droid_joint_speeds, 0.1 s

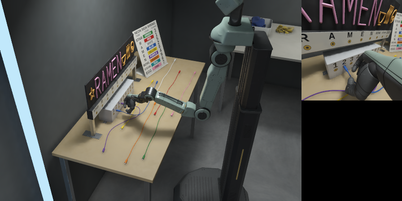R joints 2 4 110 -24 -72 71, 642 -78 933, 45 17 -87, 42 -91 4, 10, tips 22 36 129, 23 77 131, 8 52 89, -14 48 80. Torso joints 705. Base. Camera 323 1687 2305, 7 -81 -59, -100 -9 0

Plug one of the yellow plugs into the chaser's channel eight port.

[0.13, -0.10, 0.09, 0.62, 0.27, -0.73, 0.91, 0.000, 0.000, 0.000, 0.000, 0.000, 0.000, 0.000, 0.000, 0.000, 0.000, 0.000, 0.000, 0.000, 0.000, 0.000, 0.00]
